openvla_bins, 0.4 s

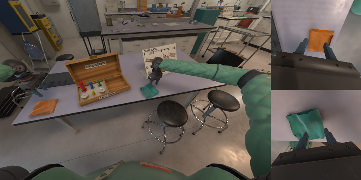R 164 -51 811, 0 69 72, 88 -35 33, 55. L -677 15 659, 2 69 72, 18 71 -69, 55. Base. Head 0 46. Camera 624, 0 -69 -72

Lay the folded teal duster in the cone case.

128 128 128 128 128 128 128 89 152 159 128 123 126 128 128 128 128 128 128
